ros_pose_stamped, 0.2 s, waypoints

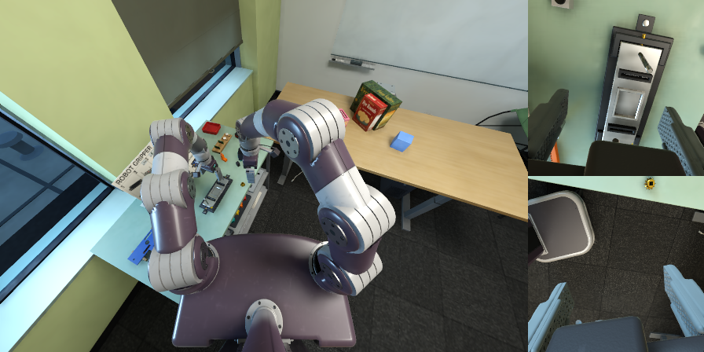R 417 48 317, -1 0 -100, 100 -5 -1, 94. L 517 280 123, 0 0 -100, -39 -92 1, 94. Base. Head 0 58. Camera 13 2 911, 53 0 -85, 0 -100 0
right_pose: {position: {x: 0.4166, y: 0.0478, z: 0.3173}, orientation: {x: -0.726, y: -0.688, z: 0.004, w: 0.001}}
right_gripper: {position: 0.0940}
left_pose: {position: {x: 0.5168, y: 0.2805, z: 0.1231}, orientation: {x: 0.980, y: -0.199, z: 0.000, w: 0.003}}
left_gripper: {position: 0.0936}
base: {forward: 0.0000, left: 0.0000, turn_left: 0.000}
head: {pan: 0.001, tilt: 1.007}

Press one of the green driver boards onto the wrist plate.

right_pose: {position: {x: 0.4163, y: 0.0481, z: 0.3174}, orientation: {x: -0.726, y: -0.688, z: 0.004, w: 0.001}}
left_gripper: {position: 0.0940}
base: {forward: 0.0021, left: -0.0021, turn_left: 0.009}
